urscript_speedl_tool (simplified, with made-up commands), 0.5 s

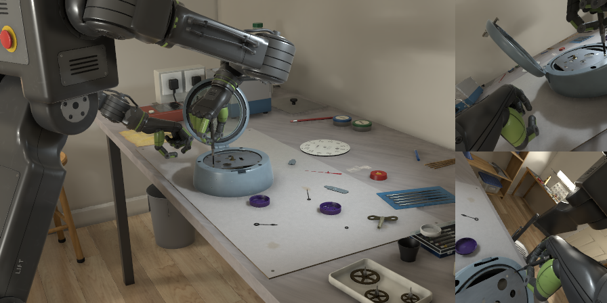R -60 436 1307, -11 99 -4, -59 -9 -80, 0, tips 17 36 106, 19 53 109, 6 45 63, -10 43 55, -22 42 50. L -152 528 1491, 36 93 -8, -88 31 -36, 3, tips 17 -34 107, 18 -60 107, 6 -43 74, -10 -40 66, -21 -39 59. Base. Camera 554, -1 33 94, 100 4 0

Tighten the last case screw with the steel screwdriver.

right: speedl(in_tool([-0.002, -0.005, 0.002, 0.08, -0.09, 1.12]), a=5)
right: rq_move(254)
right: set_thumb([0.000, 0.000, 0.000])
right: set_index([0.000, 0.000, 0.000])
right: set_middle([0.000, 0.000, 0.000])
right: set_ring([0.000, 0.000, 0.000])
right: set_little([0.000, 0.000, 0.000])
left: speedl(in_tool([0.000, 0.000, 0.000, 0.00, 0.00, 0.00]), a=5)
left: rq_move(247)
left: set_thumb([0.000, 0.000, 0.000])
left: set_index([0.000, 0.000, 0.000])
left: set_middle([0.000, 0.000, 0.000])
left: set_ring([0.000, 0.000, 0.000])
left: set_little([0.000, 0.000, 0.000])
set_base([0.000, 0.000, 0.000])
